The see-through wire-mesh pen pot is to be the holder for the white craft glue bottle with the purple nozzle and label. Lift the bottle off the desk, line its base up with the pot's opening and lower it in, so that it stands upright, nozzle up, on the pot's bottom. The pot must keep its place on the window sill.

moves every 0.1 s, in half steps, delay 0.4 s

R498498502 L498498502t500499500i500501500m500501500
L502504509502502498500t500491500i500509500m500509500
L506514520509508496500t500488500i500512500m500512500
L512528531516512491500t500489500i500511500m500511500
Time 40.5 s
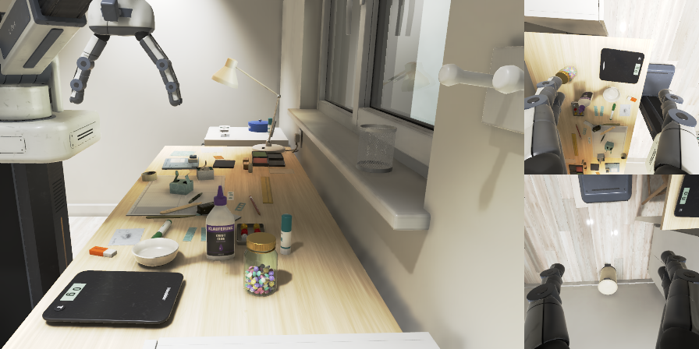C516 R329510386500600499600500506126t500425646i512574647m488574647e318459407 L448515412500600500400500493126t500575645i512426647m488426647e430464428

L517538540521516488500t500492500i500511500m500511500
L519544549523518488500t500494500i500511500m500511500
L522548553527520489500t500494500i500511500m500511500
L524550556529520487500t500494500i500511500m500511500
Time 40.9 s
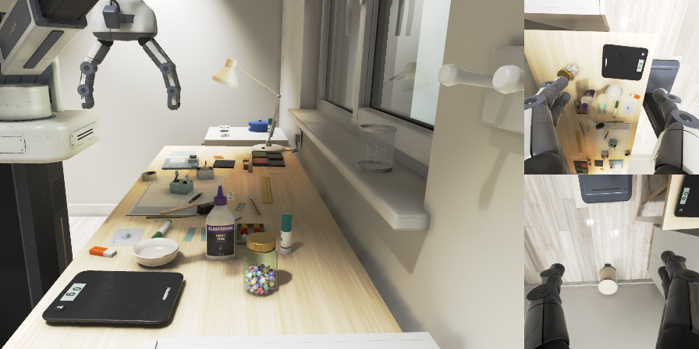C516 R329510387500600499600501506126t500425646i512574647m488574647e318459407 L450519416504600507400504499109t500564646i512438647m488438647e430467428

L524552554529522487500t500493500i500511500m500511500
L522552553531522490500t500492500i500504500m500504500
L522550555533520490500t500492500i500504500m500504500
L524550556532518492500t500491500i500503500m500503500
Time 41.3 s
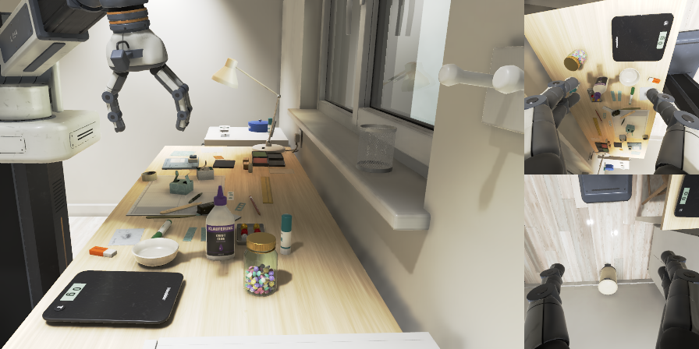C516 R329510387500600499600500506126t500425646i512574647m488574647e318459407 L455530427514596524402511515088t500556646i512451647m488451647e428478429

L524552554532518492500t500500499
L524552554532518494500t500491499i500511499m500511499
L524552556532518494500t500498500i500501500m500501500
L521548551529516496500t500495500i500502500m500502500
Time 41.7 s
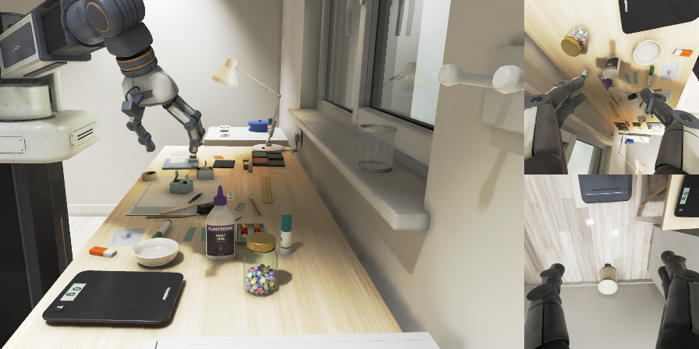C516 R329510387500600499600500506126t500425646i512574647m488574647e318459407 L461542440526587543406512532072t500546646i512457647m488457647e426492431

L518542544527512497500t500501500i500496500m500496500
L513532535523510496500i500497500m500497500
L511524527517508497500t500501500
L505514517511504498500
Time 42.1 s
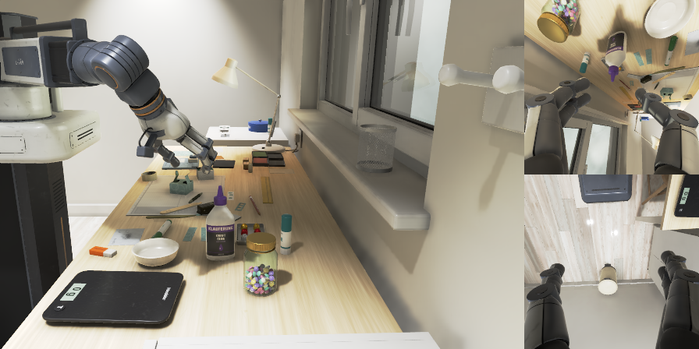C516 R329510387500600499600500506126t500425646i512574647m488574647e318459407 L466553452535573558412505547062t500542646i512462647m488462647e426508433

L502504509
L500498502500500500500
hold
hold
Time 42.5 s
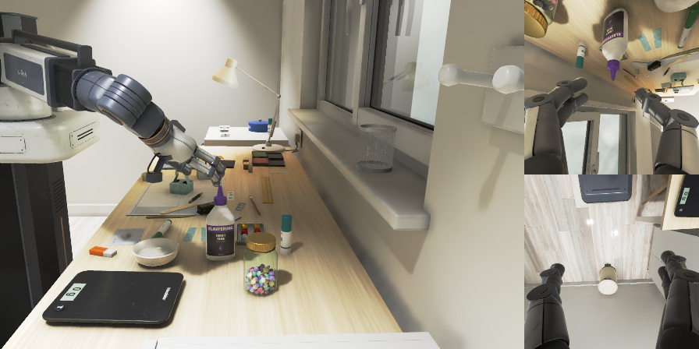C516 R329510387500600499600500506126t500425646i512574647m488574647e318459407 L469559458540565565414500552065t500542645i512460647m488460647e426516435

hold
hold
L498496502
hold
L498496502
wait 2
L502512509t500495500i500505500m500505500
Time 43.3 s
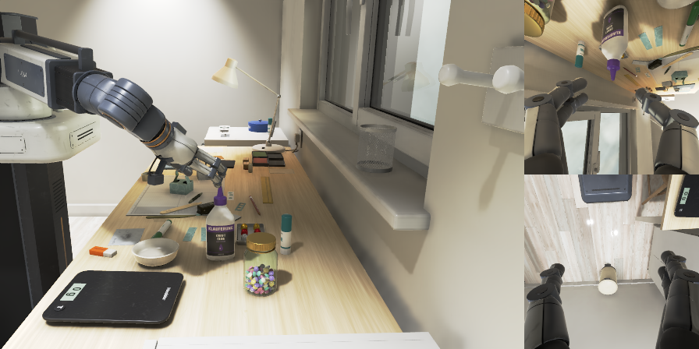C516 R329510387500600499600501506126t500425646i512574647m488574647e318459407 L469559458540564566415500552065t500542645i512459647m488459647e426517435

L507530518t500497500i500502500m500502500
L511544525t500492499i500506499m500506499
L515550527t500497500i500503500m500503500
L516548532t500495500i500505500m500505500
L516542534t500496500i500505500m500505500
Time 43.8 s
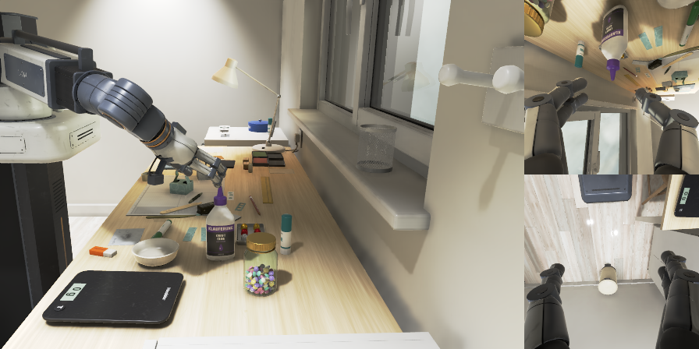C516 R329510387500600499600500506126t500425646i512574647m488574647e318459407 L470561459540564566415500552061t500540646i512461647m488461647e427519436

L515532529t500497500i500502500m500502500
L513524525t500487497i500510498m500510498
L510516520t500499500i500502500m500502500
L506510513t500494499i500506499m500506499
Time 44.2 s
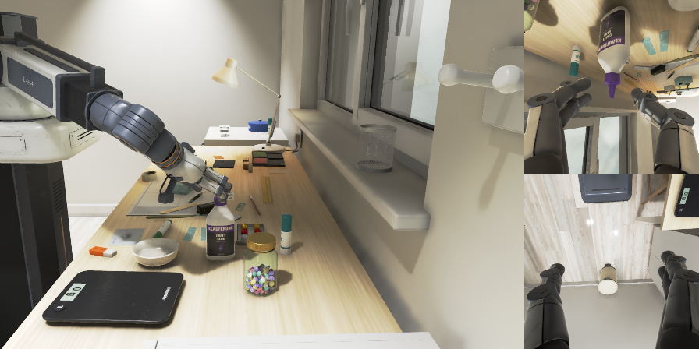C516 R329510387500600499600500506126t500425646i512574647m488574647e318459407 L473571465540564566414500552053t500535645i512465646m488465646e429526440

L503504507t500505501i500497501m500497501
Lt500504501
Li500497501m500497501
hold
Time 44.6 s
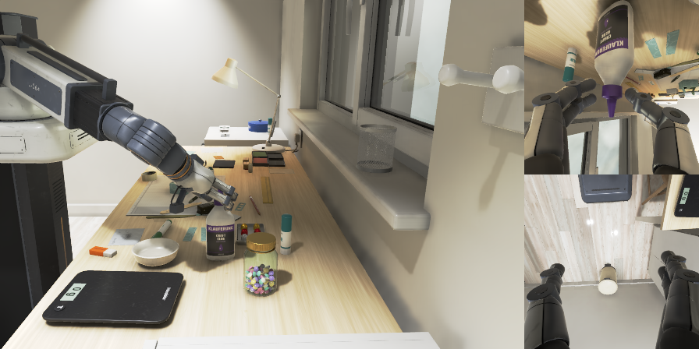C516 R329510387500600499600500506126t500425646i512574647m488574647e318459407 L476578470540564566414500552039t500528644i512472646m488472646e432531444

Lt500496500i500504500m500504500
Li500505500m500505500
Lt500495500i500505500m500505500
Lt500495500i500505500m500505500
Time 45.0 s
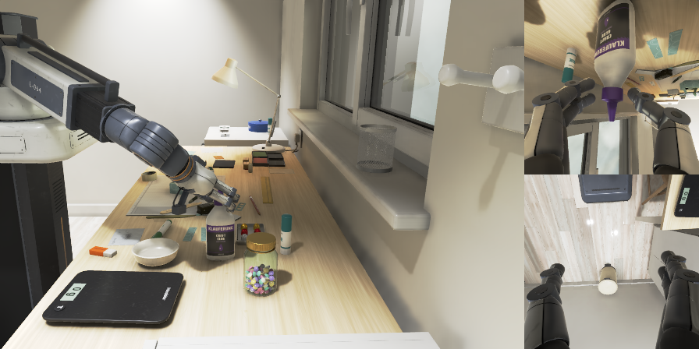C516 R329510387500600499600501506126t500425646i512574647m488574647e318459407 L477578471540564566415500552044t500531645i512470647m488470647e432532445

Lt500495500i500505500m500505500
Lt500495500i500505500m500505500
Lt500501500i500505500m500505500
Lt500501500i500505500m500505500
Li500505500m500505500
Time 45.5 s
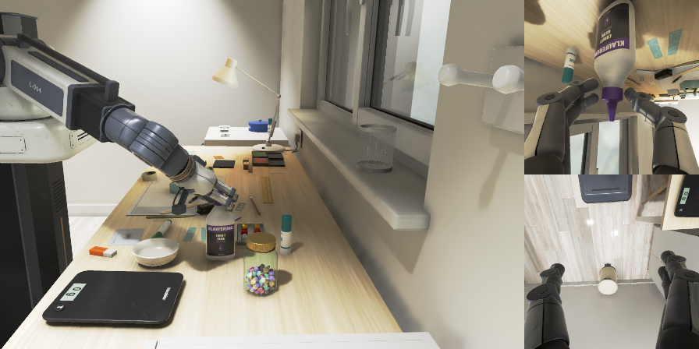C516 R329510387500600499600501506126t500425646i512574647m488574647e318459407 L477578471540564566415500552032t500525645i512476647m488476647e432532445

Li500505500m500501500
Li500505500
Lt500494499i500503499m500505499
Lt500484495i500511496m500513496
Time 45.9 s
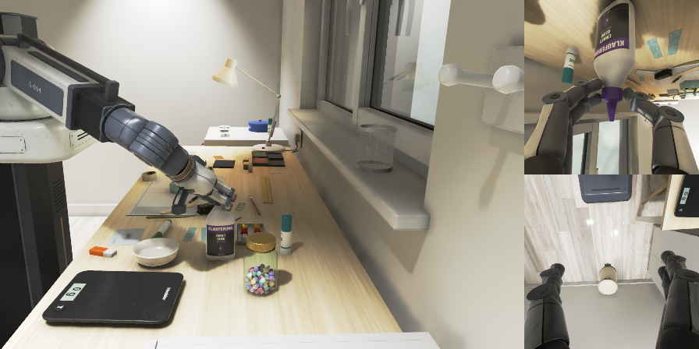C516 R329510387500600499600501506126t500425646i512574647m488574647e318459407 L477578471540564566415500552025t500525646i512482647m488481647e432532445

Lt500475490i500518492m500519492
Lt500474488i500520491m500521491
Lt500474488i500521491m500522491
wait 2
L498482502
L498464502
L498444500
L500426500500502500500
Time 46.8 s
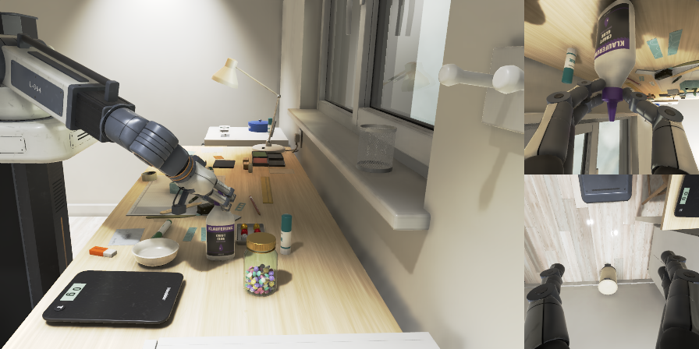C516 R329510387500600499600501506126t500425646i512574647m488574647e318459407 L477578471540564565415500552021t500522645i512484647m488483647e432532445

L506412499500510500500
L514404501500520498500
L522404500500528498500
L531408498500534500500
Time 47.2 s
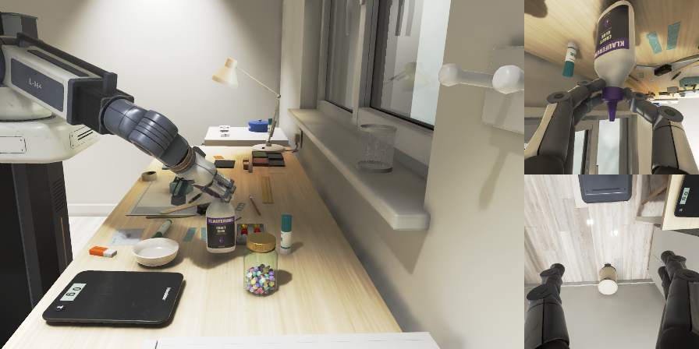C516 R329510387499600499600501506126t500425646i512574647m488574647e318459407 L477570471540564565415500552021t500522645i512485647m488483647e431523445

L542414496500536500500
L550420493500536498500
L558426493500538498500
L565430492500538498500
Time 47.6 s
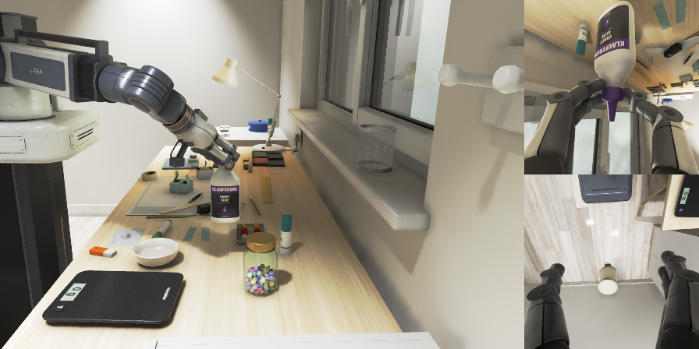C516 R329510387499600499600501506126t500425646i512574647m488574647e318459407 L480552471548565559422500563021t500522645i512485647m488483647e429511449

L569434491500536498500
L571438491500536498500
L573440492500538498500
L573440494500538498500
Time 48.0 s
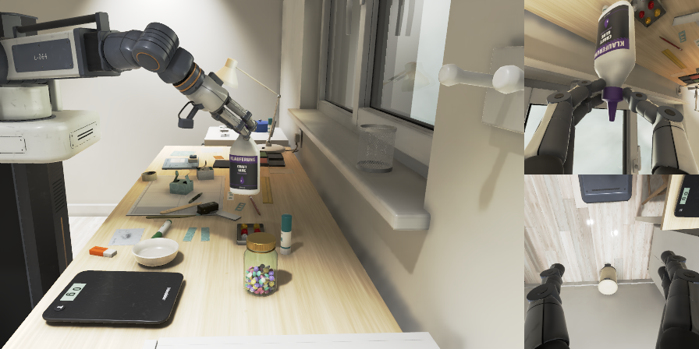C516 R329510387500600499600501506126t500425646i512574647m488574647e318459407 L492535469562565543443500582021t500522645i512485647m488483647e431497455

L571438493500536498500
L571438491500536498500
L573438492500538498500
L571440491500536498500
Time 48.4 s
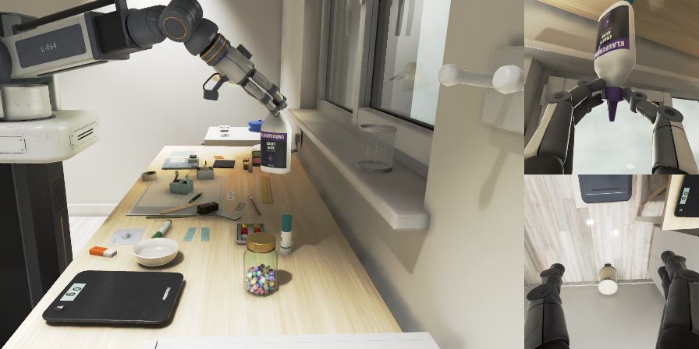C516 R329510387500600499600501506126t500425646i512574647m488574647e318459407 L510521466573565522471500596021t500522645i512485647m488483647e444485463

L562446494498532498500
L552454494498528498500
L542462496500522498500
L529470498500516500500
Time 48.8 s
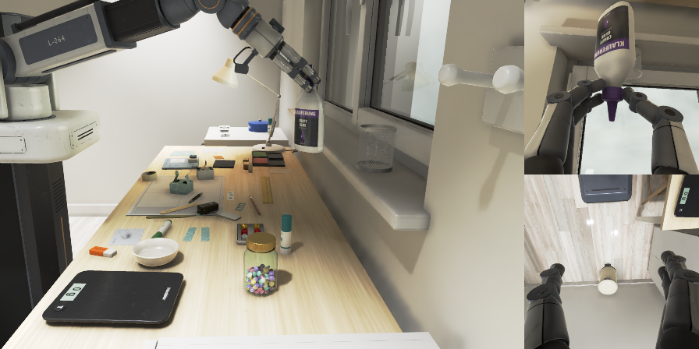C516 R329510387500600499600501506126t500425646i512574647m488574647e318459407 L527508464576565502498500600021t500522645i512485647m488483647e458474470

L513482498
L502492502500502498500
hold
L496496501
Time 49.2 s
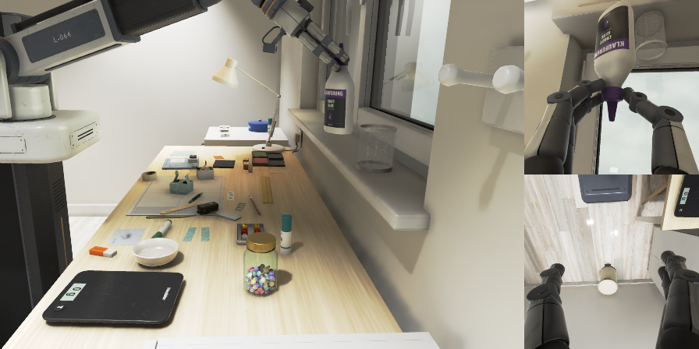C516 R330510387500600499600501506126t500425646i512574647m488574647e318459407 L537500462576564488515500599021t500522645i512485647m488483647e467468474

hold
hold
hold
hold
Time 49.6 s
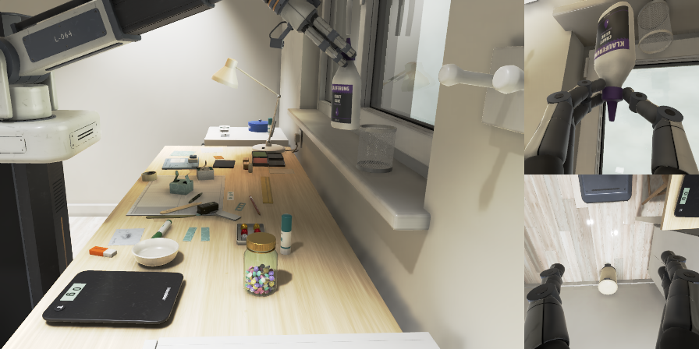C516 R330510387499600499600501506126t500425646i512574647m488574647e318459407 L539499462575564485519500598021t500522645i512485647m488483647e469467475

L496494499
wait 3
L509494514500498502500
L525492529500496502500t500475489i500521490
L539492540500494502500
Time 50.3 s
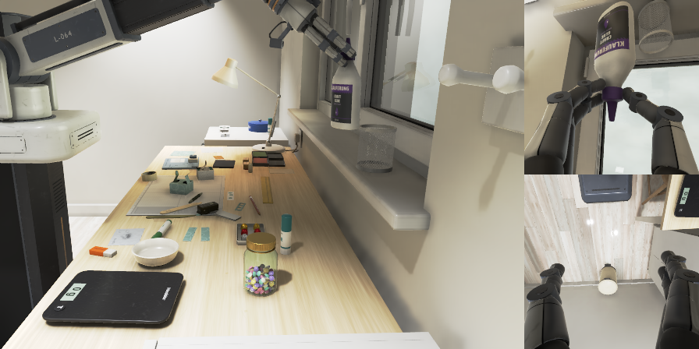C516 R330510387499600499600501506126t500425646i512574647m488574647e318459407 L539498461575564485519500598021t500522645i512485647m488483647e469467475

L545492543500494502500
L550492548500492502500
L549494550502492502500
L548496548502492502500
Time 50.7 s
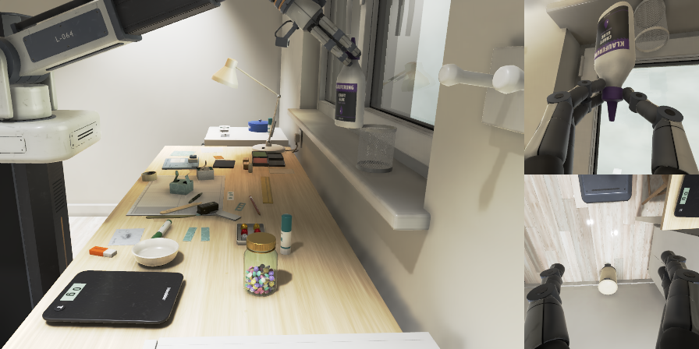C516 R330510387500600499600501506126t500425646i512574647m488574647e318459407 L543498466575565487517500599021t500522645i512485647m488483647e472466477

L543498543500492500500
L535498537500494500500
L527498530500496500500
L519498520500496500500
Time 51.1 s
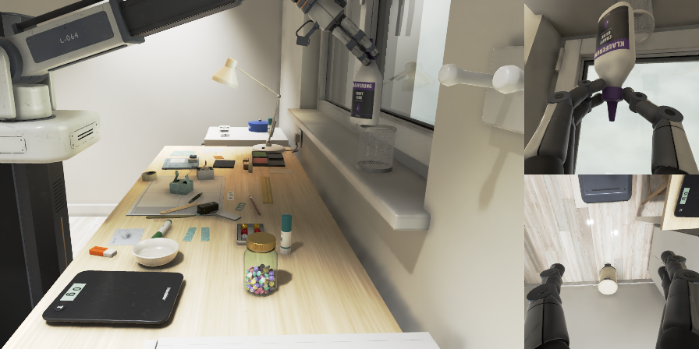C516 R330510387500600499600501506126t500425646i512574647m488574647e318459407 L556498477574567492511500599021t500522645i512485647m488483647e486464484

L511498514
L504496509500498500500
hold
hold
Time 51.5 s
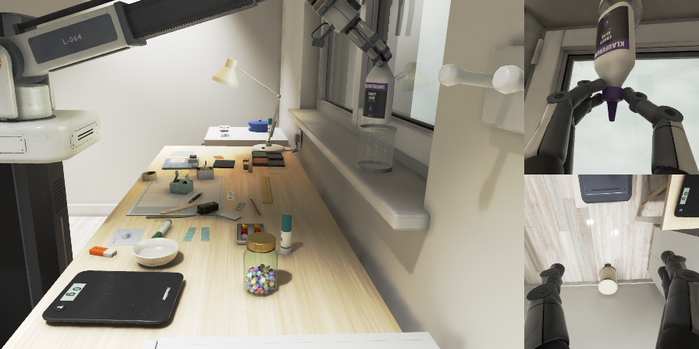C516 R329510387500600499600501506126t500425646i512574647m488574647e318459407 L563499483574567494508500600021t500522645i512485647m488483647e492464488

hold
L496498499
L498504500
L498508500
L498512502
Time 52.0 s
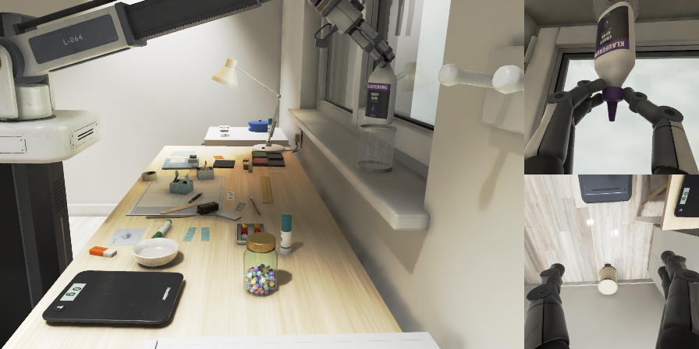C516 R329510387500600499600501506126t500425646i512574647m488574647e318459407 L564499485574567495506500600021t500522645i512485647m488483647e494464489

L496520501500500498500
L496530501
L496540499
L498546502
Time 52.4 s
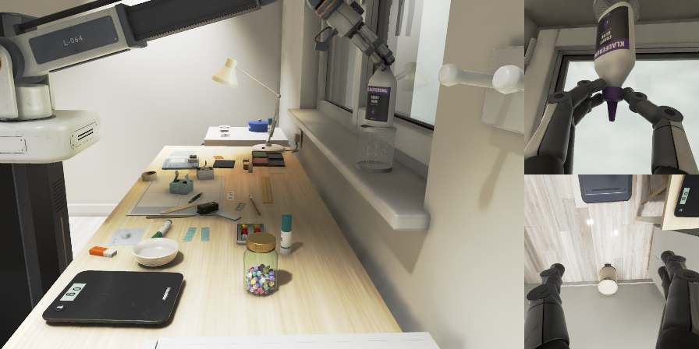C516 R330510387499600499600501506126t500425646i512574647m488574647e318459407 L564501485574567495506500600021t500522645i512485647m488483647e494466489

L498546502
L498546502
L496540501
L496534501
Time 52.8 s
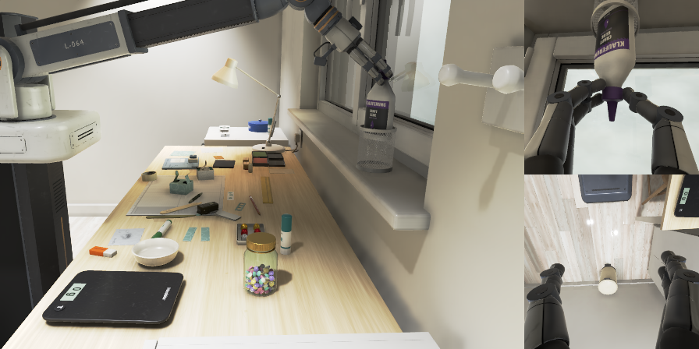C516 R329510387500600499600501506126t500425646i512574647m488574647e318459407 L564511485574567495506500600021t500522645i512485647m488483647e494475489

L498524502
L498518500
L496510499
L496504501
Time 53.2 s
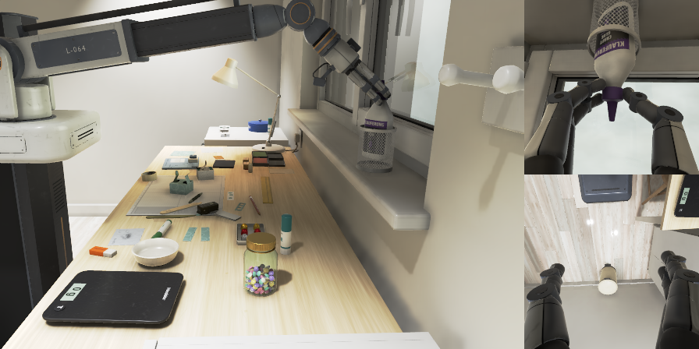C516 R329510387500600499600501506126t500425646i512574647m488574647e318459407 L564521485574567495506500600021t500522645i512485647m488483647e493483489

L498500502
L498498502
hold
hold
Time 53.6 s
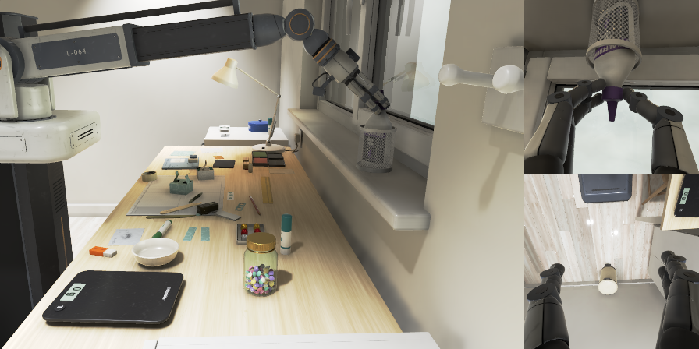C516 R329510387500600499600501506126t500425646i512574647m488574647e318459407 L564524485574567495506500600021t500522645i512485647m488483647e493487489

L498500502t500487496i500511496m500512496
Lt500501500i500501500m500501500
Lt500501500i500498500m500499500
Lt500502500i500497500m500497500
Lt500503500i500496500m500496500
Lt500508500i500488500m500490500
Lt500516500i500478499m500483499
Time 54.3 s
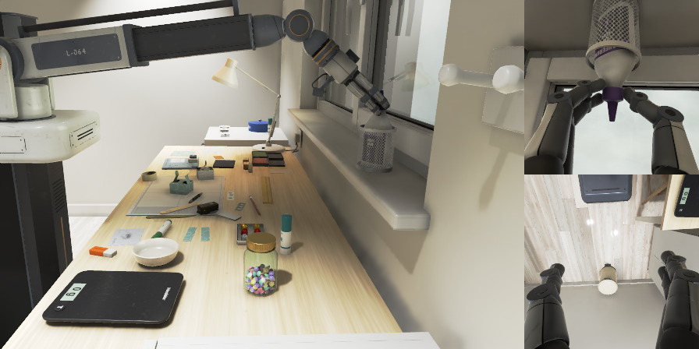C516 R329510387500600499600501506126t500425646i512574647m488574647e318459407 L564525485574567495506500600024t500524645i512484647m488482647e493487489

Lt500517500i500478499m500481499
Lt500510500i500486500
Li500495500m500493500
Lm500498500
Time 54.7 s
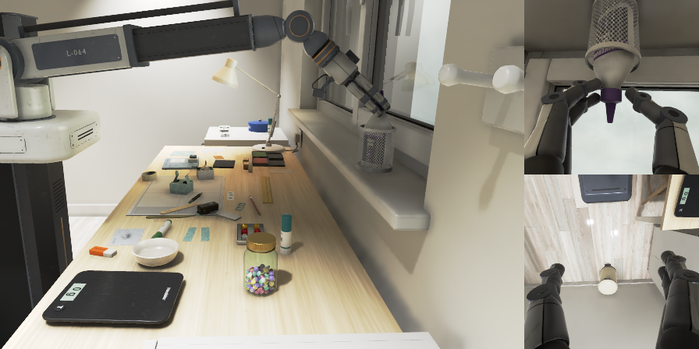C516 R330510387499600499600501506126t500425646i512574647m488574647e318459407 L564525485574567495506500600037t500529645i512476647m488475647e493487489

hold
hold
hold
L494492501
L490488500
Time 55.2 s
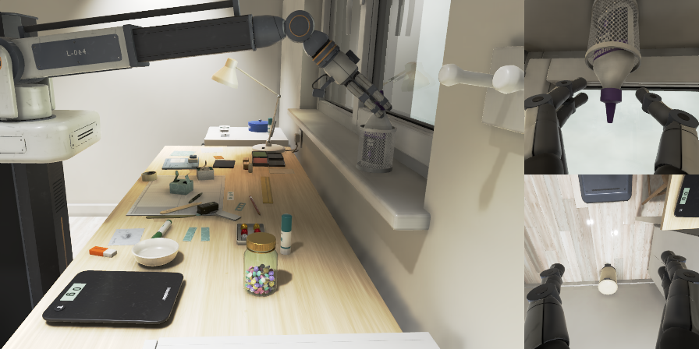C516 R329510387499600499600501506126t500425646i512574647m488574647e318459407 L564525485574567495506500600066t500542645i512459647m488459647e493487489

L480480500
L469470502
L455460503
L442454505
L432452505
L424452505
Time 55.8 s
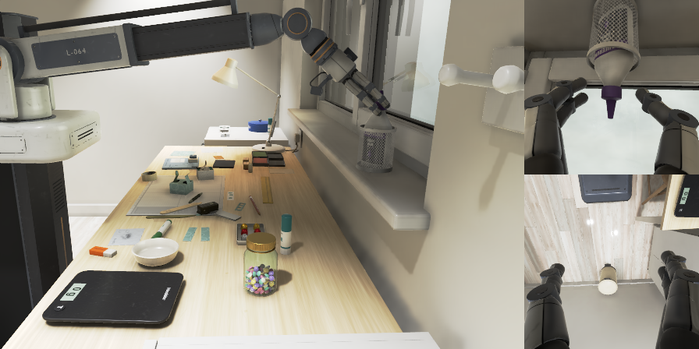C516 R330510387499600499600501506126t500425646i512574647m488574647e318459407 L562523485574567495506500600066t500542645i512459647m488459646e491486489

L424454505
L427462506
L438470506
L448476504
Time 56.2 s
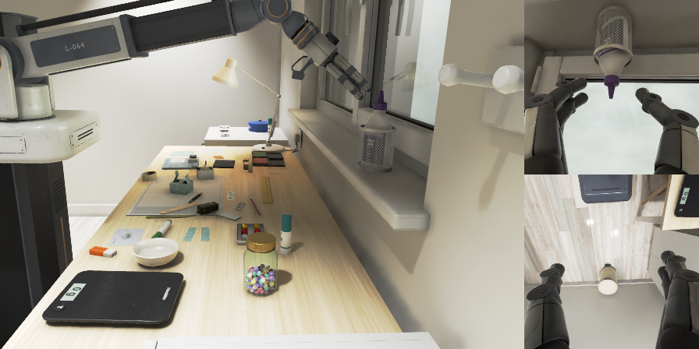C516 R329510387499600499600501506126t500425646i512574647m488574647e318459407 L548513486574567495506500600066t500542645i512459647m488459646e476477490

L465484503
L484490501
hold
hold
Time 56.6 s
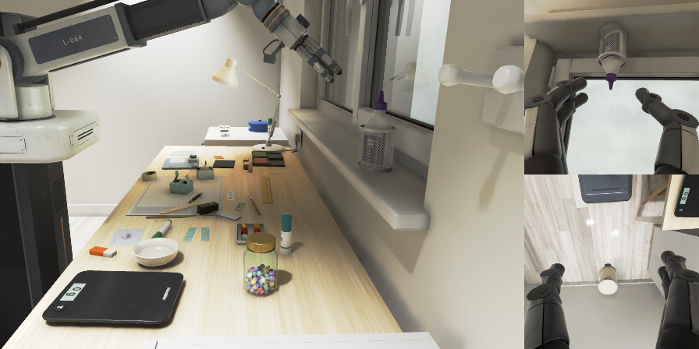C516 R329510387499600499600501506126t500425646i512574647m488574647e318459407 L534506487574567495506500600066t500542645i512459647m488459646e463472491

hold
hold
hold
hold
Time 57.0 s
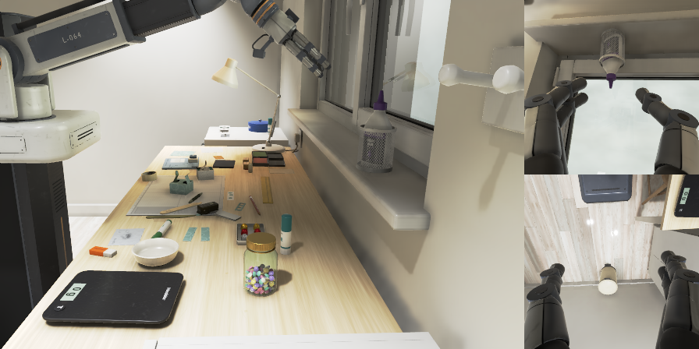C516 R329510387500600499600501506126t500425646i512574647m488574647e318459407 L531505487574567495506500600066t500542645i512459647m488459646e461471491

hold
hold
hold
hold
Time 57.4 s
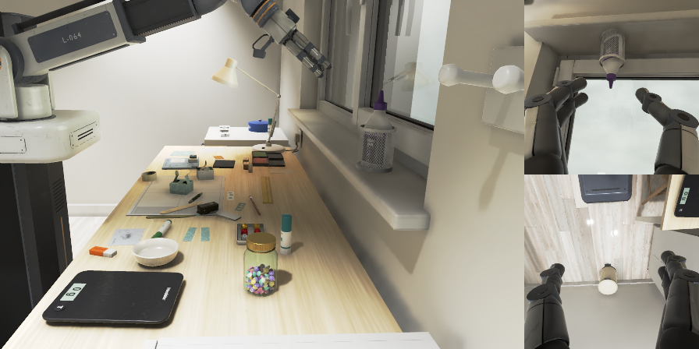C516 R329510387500600499600501506126t500425646i512574647m488574647e318459407 L531505487574567495506500600066t500542645i512459647m488459646e461471491

hold
hold
hold
hold
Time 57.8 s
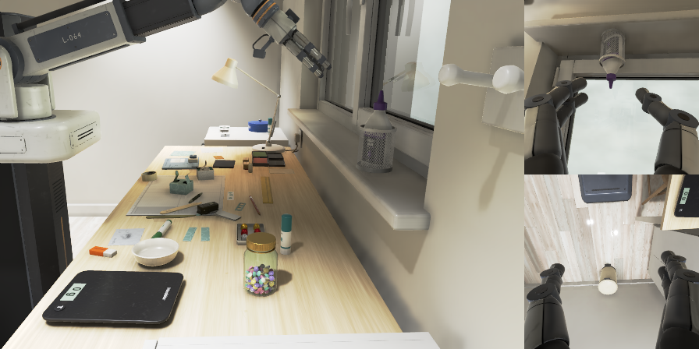C516 R329510387500600499600501506126t500425646i512574647m488574647e318459407 L531505487574567495506500600066t500542645i512459646m488459646e461471491

done
